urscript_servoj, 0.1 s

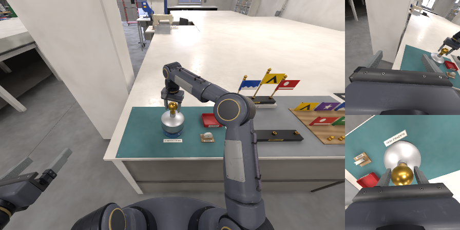R joints -21 53 16 50 -30 89 54, 570 -1 197, 0 0 -100, 33 94 0, 63. L joints 20 -70 -20 136 15 42 136, 211 358 334, 96 10 -28, 15 -97 17, 110. Torso joints 553. Base. Head 0 45. Camera 53 1 665, 71 0 -71, 0 -100 0
servoj([-0.3646, 0.9298, 0.2778, 0.8702, -0.5201, 1.5614, 0.9477]) # right
rq_move(110) # right
servoj([0.3442, -1.2280, -0.3565, 2.3686, 0.2606, 0.7351, 2.3745]) # left
rq_move(0) # left
set_torso([0.553])
set_base([0.000, 0.000, 0.0000])
set_head([-0.0009, 0.7853])

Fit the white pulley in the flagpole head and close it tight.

servoj([-0.4078, 0.9245, 0.1755, 0.8654, -0.4438, 1.5492, 1.4296]) # right
set_base([0.000, 0.000, 0.0001])
set_head([0.0020, 0.7845])
